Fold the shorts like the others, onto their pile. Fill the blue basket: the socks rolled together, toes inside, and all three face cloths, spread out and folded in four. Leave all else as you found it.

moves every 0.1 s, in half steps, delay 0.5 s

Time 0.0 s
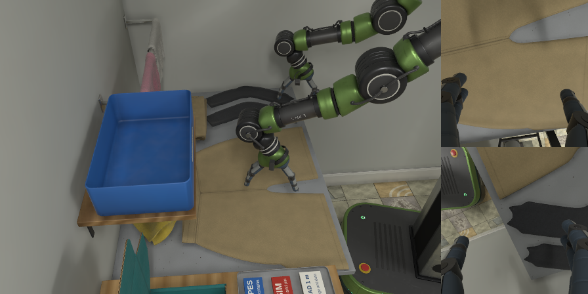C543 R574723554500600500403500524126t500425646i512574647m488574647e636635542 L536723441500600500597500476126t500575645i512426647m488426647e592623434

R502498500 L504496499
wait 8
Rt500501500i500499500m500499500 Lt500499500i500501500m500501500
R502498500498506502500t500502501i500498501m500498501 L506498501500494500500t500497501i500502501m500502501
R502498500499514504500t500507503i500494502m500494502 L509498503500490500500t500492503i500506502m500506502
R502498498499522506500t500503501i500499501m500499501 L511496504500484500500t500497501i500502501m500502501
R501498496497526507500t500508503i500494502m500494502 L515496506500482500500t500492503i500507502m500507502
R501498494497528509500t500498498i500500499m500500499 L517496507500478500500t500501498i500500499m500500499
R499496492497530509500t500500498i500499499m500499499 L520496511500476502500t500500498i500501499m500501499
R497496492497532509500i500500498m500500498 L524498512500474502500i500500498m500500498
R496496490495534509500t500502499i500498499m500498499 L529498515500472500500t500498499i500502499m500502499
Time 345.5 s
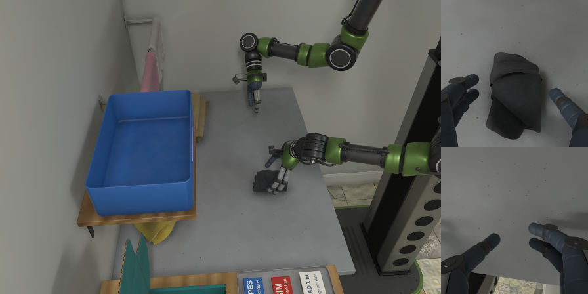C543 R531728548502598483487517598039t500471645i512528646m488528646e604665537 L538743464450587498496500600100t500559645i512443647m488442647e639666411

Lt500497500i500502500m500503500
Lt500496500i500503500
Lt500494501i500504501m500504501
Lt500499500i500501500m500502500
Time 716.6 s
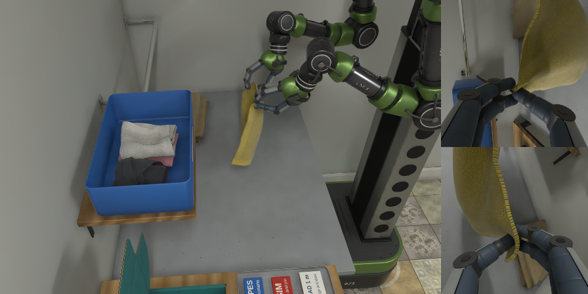C543 R526687522430564467430431517000t500494641i512507644m488508644e630664575 L529673474417553518552585491000t500505641i512493645m488499643e646662454

hold
R504498500
hold
hold
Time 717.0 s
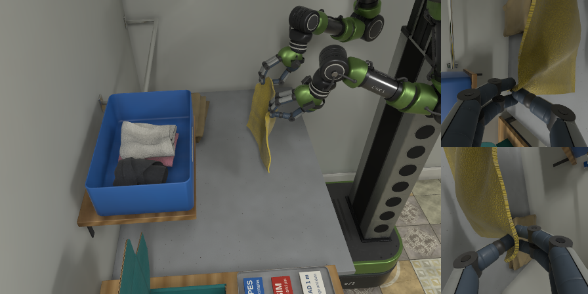C543 R538682522424561479437422502000t500494641i512507644m488508644e635662585 L540679471420557517558581499000t500505641i512493645m488499643e658657455

L502500500
hold
hold
hold
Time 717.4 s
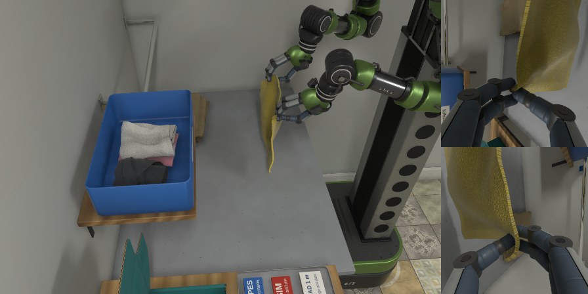C543 R541681522421559483440420497000t500494641i512507644m488508644e634662587 L543681471421559518560580502000t500505641i512493645m488499643e659656455

hold
hold
hold
hold
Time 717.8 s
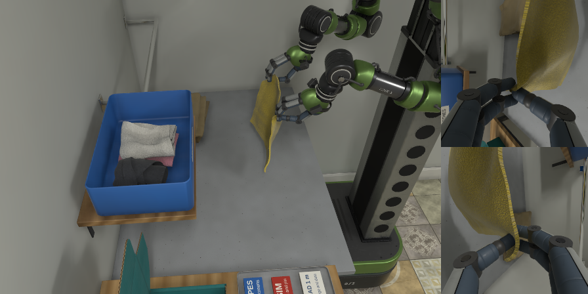C543 R541681522421559483440420497000t500494641i512507644m488508644e634662587 L543681471421559518560580502000t500505641i512493645m488499643e659656455

hold
hold
hold
hold
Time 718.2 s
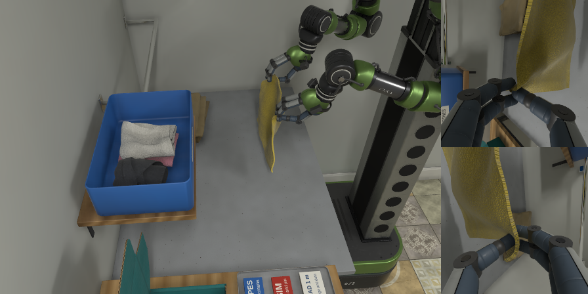C543 R541681522421559483440420497000t500494641i512507644m488508644e634662587 L543681471421559518560580502000t500505641i512493645m488499643e660656455

hold
hold
hold
hold
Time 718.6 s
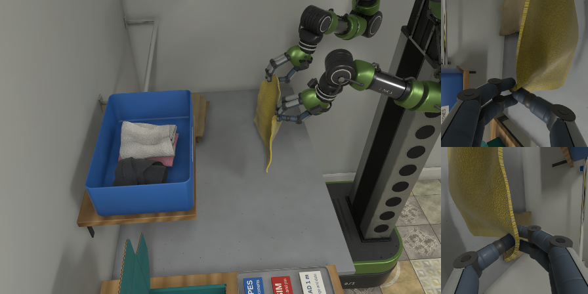C543 R541681522421559483440420497000t500494641i512507644m488508644e634662587 L543681471421559518560580502000t500505641i512493645m488499643e660656455

hold
hold
hold
hold
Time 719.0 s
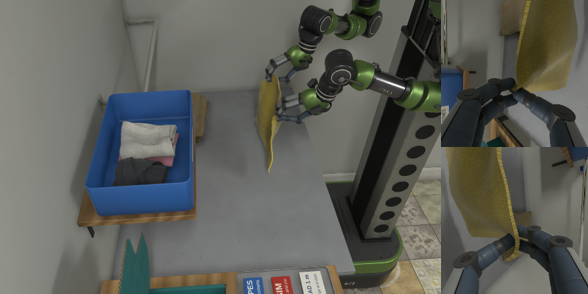C543 R541681522421559483440420497000t500494641i512507644m488508644e634662587 L543681471421559518560580502000t500505641i512493645m488499643e659656455

hold
hold
hold
hold
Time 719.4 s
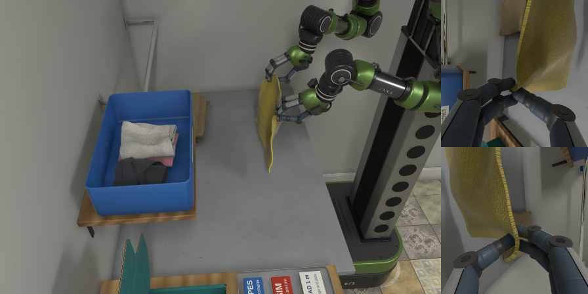C543 R541681522421559483440420497000t500494641i512507644m488508644e634662587 L543681471421559518560580502000t500505641i512493645m488499643e659656455

hold
hold
hold
hold
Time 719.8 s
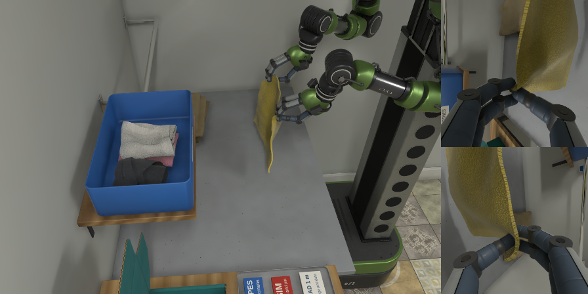C543 R541681522421559483440420497000t500494641i512507644m488508644e634662587 L543681471421559518560580502000t500505641i512493645m488499643e659656455

hold
hold
hold
hold
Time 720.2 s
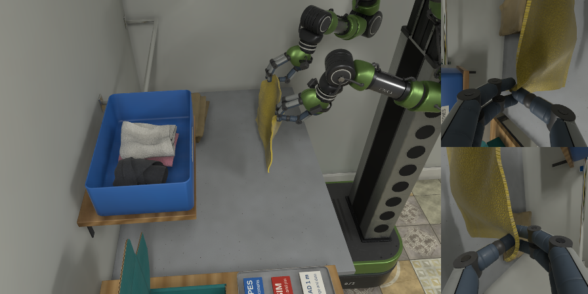C543 R541681522421559483440420497000t500494641i512507644m488508644e634662587 L543681471421559518560580502000t500505641i512493645m488499643e659656455

hold
hold
hold
hold
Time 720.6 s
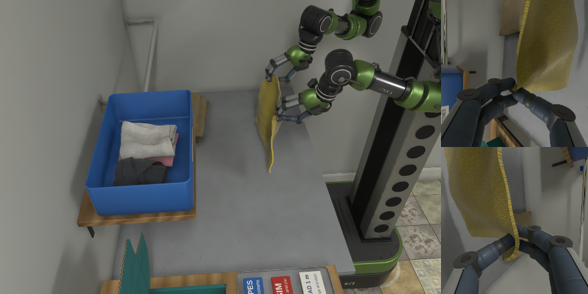C543 R541681522421559483440420497000t500494641i512507644m488508644e634662587 L543681471421559518560580502000t500505641i512493645m488499643e659656455

hold
hold
hold
hold
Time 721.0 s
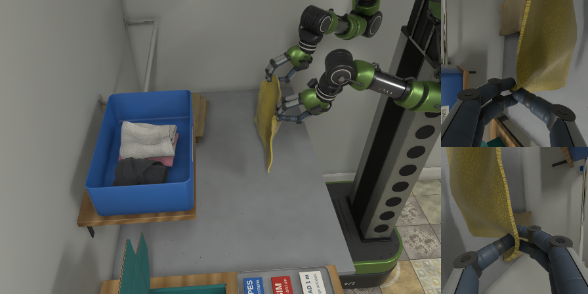C543 R541681522421559483440420497000t500494641i512507644m488508644e634662587 L543681471421559518560580502000t500505641i512493645m488499643e659656455

hold
R506508502 L506504500
R514518503 L514510497
R524532507 L524520497
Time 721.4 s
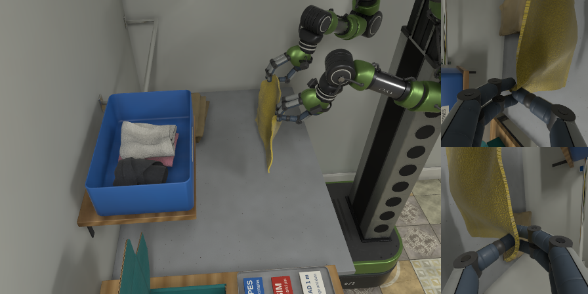C543 R541681522421559483440420497000t500494641i512507644m488508644e634662587 L543681471421559518560580502000t500505641i512493645m488499643e659656455

R531540508 L530526496
R531546508 L530530496
R524546507 L526530496
R510540503500500498500 L510528497
R496532502 L496526498
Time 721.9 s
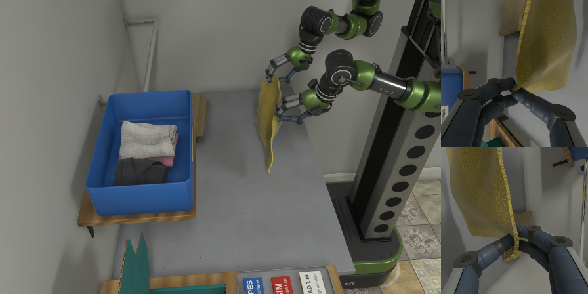C543 R542682523421559483440420497000t500494641i512507644m488508644e636661589 L544682471421559518560580502000t500505641i512493645m488499643e662655455

R480526499500500496500 L480524499500500498500
R470522498 L470522498502500496500
R462520498500500494500 L462522498502500494500
R456518499500500492500 L456520499502500492500
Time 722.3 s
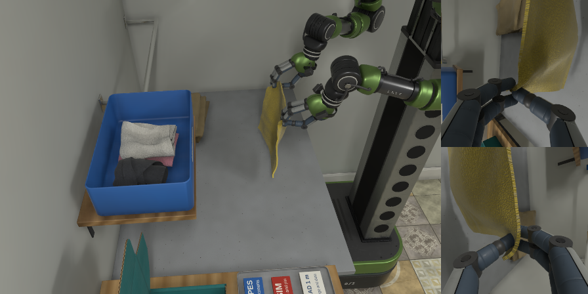C543 R547689524421559483440420497000t500494641i512507644m488508644e639659594 L549686470421559518560580502000t500505641i512493645m488499643e667652456

R450516499500500492500 L450518499499500490500
R446518497501500490500 L446516497499500490500
R442520498501500490500 L442516498499500490500
R438522498501500488500 L440522498501500488500
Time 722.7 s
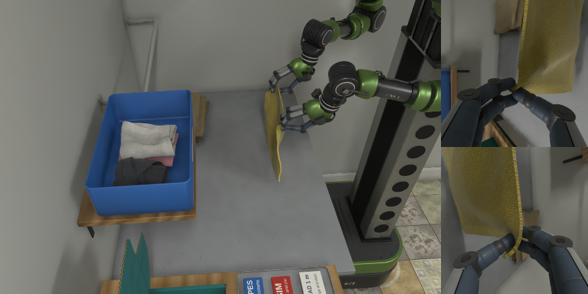C543 R544694524422561483439421497000t500494641i512507644m488508644e638660590 L546690470422560518561579502000t500505641i512493645m488499643e663655456

R436534498501500488500 L434536498501500488500
R434546498501500488500 L430548496501500486500
R438550496501500488500 L434554496499500488500
R448546497499500490500 L444550497499500488500
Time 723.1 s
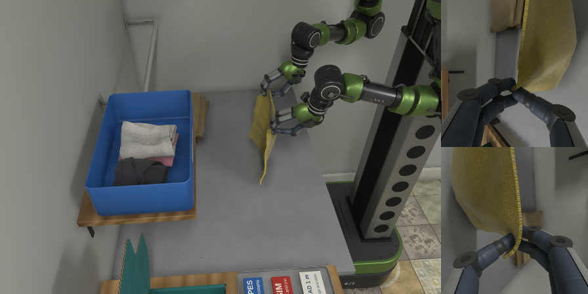C543 R536697523425564483435424497000t500494641i512507644m488508644e633663582 L538694470425563518565576502000t500505641i512493645m488499643e651660457

R466532498500500492500 L464534498
hold
L496504500
hold
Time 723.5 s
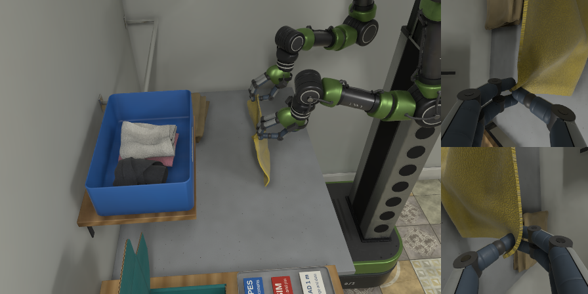C543 R525703523430569483430429497000t500494641i512507644m488508644e624665574 L527700469429568518570571503000t500505641i512493645m488499643e637664458

hold
hold
hold
hold
